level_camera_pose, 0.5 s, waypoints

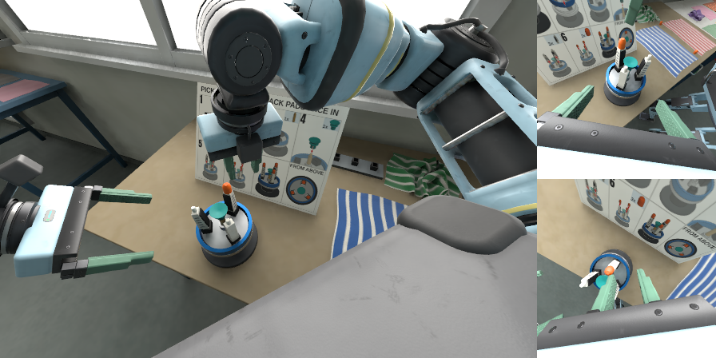R -49 254 238, -9 99 13, 91 3 40, 37. L -218 291 139, 72 62 32, 41 0 -91, 108. Base. Head -25 50. Camera 1280, 0 77 64, 100 0 0
R488563310491599513591503540037 L446573285572562532541500409108 B500500500 E500500

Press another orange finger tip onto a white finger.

R534568320494599516594500535037 E500501
